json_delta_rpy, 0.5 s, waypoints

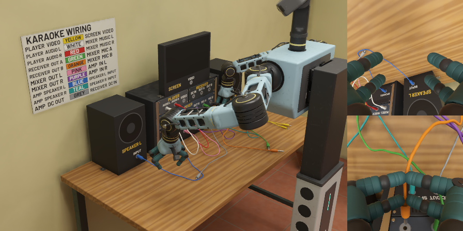R 505 -184 133, 5 0 -100, 1 100 0, 0, tips 19 -6 108, 19 7 108, -19 8 109, -19 -9 108. L 290 486 192, 26 -16 -95, 50 87 0, 57, tips 19 36 119, 19 -37 119, -19 -37 119, -19 37 119. Base. Camera -654 1480 1015, 61 -67 -41, -74 -67 -1

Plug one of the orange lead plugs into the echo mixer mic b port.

{"right": {"position": {"x": 13.0, "y": -0.8, "z": -1.9}, "rotation": {"roll": -0.2, "pitch": -2.0, "yaw": -0.5}, "thumb": {"thumb_x": 0.0, "thumb_y": 4.2, "thumb_z": -3.2}, "index": {"index_x": 0.0, "index_y": -6.3, "index_z": -4.3}, "middle": {"middle_x": 0.0, "middle_y": -6.6, "middle_z": -4.6}, "ring": {"ring_x": 0.0, "ring_y": 6.5, "ring_z": -4.6}}, "left": {"position": {"x": -0.3, "y": 0.0, "z": 0.0}, "thumb": {"thumb_x": 0.0, "thumb_y": 0.8, "thumb_z": 0.0}, "index": {"index_x": 0.0, "index_y": -0.3, "index_z": 0.2}, "middle": {"middle_x": 0.0, "middle_y": 0.0, "middle_z": 0.1}, "ring": {"ring_x": 0.0, "ring_y": -0.1, "ring_z": 0.1}}, "base": {"forward": 0.1, "left": -0.1, "turn_left": 0.0}}
